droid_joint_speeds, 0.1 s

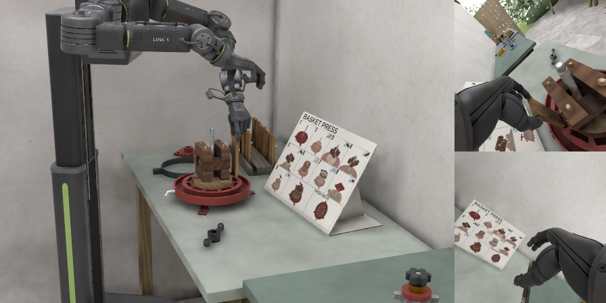R joints 84 90 -89 117 90 -33 4, 492 -330 450, 20 19 -96, 89 38 26, 59, tips 12 4 105, 20 75 105, 6 75 106, -9 34 55, -18 33 50. L joints 71 35 -111 103 50 -28 22, 432 27 204, 0 0 -100, -41 91 0, 21, tips 13 -16 104, 13 -62 105, 5 -38 53, -8 -35 48, -18 -34 43. Torso joints 920. Base. Camera 625 -2110 847, -10 95 -31, 99 11 1

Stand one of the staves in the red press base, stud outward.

[0.00, 0.00, 0.00, 0.00, -0.01, 0.00, 0.01, 0.27, 0.000, 0.000, 0.000, 0.000, 0.000, 0.000, 0.000, 0.000, 0.000, 0.000, 0.000, 0.000, 0.000, 0.000, 0.000, -0.02, 0.01, 0.00, 0.00, -0.02, 0.01, 0.00, 0.93, 0.000, 0.000, 0.000, 0.000, 0.000, 0.000, 0.000, 0.000, 0.000, 0.000, 0.000, 0.000, 0.000, 0.000, 0.000, 0.000, 0.000, 0.000, 0.00]
